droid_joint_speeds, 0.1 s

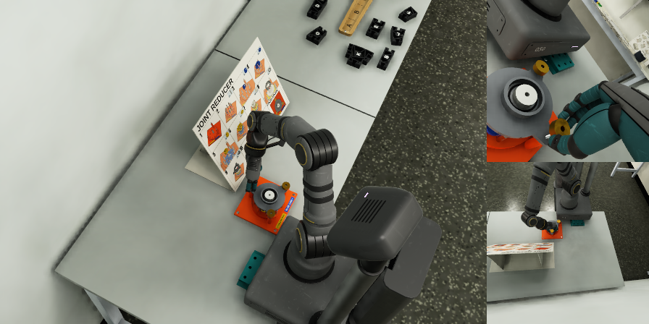R joints 53 25 16 111 16 75 -150, 316 -139 98, 0 0 -100, -27 96 0, 19, tips 13 23 104, 18 55 105, 4 54 106. Torso joints 587. Base. Camera 24 613 1598, 20 -46 -86, -88 -47 4

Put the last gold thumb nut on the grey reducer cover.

[0.14, 0.08, 0.02, 0.00, 0.12, -0.06, -0.30, 0.94, 0.000, 0.000, 0.000, 0.000, 0.000, 0.000, 0.000, 0.000, 0.000, 0.000, 0.000, 0.000, 0.00]
